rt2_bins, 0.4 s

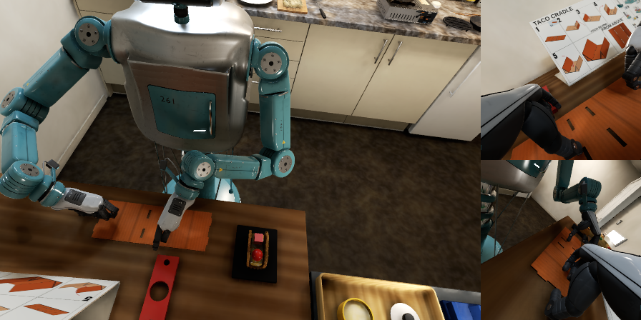R 437 -179 11, 0 11 -99, 0 99 11, 25, tips 16 19 106, 16 75 107, 6 43 74. L 463 5 24, 12 -32 -94, -99 5 -15, 51, tips 17 -2 124, 15 -92 125, 6 -44 74. Base. Camera 755 196 747, -63 0 -78, -11 99 8

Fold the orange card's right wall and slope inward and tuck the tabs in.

0 129 128 127 128 128 128 187 128 128 128 128 128 128 128 128 128 128 128 128 128 128 128 116 127 128 128 128 128 128 128 128 128 128 128 128
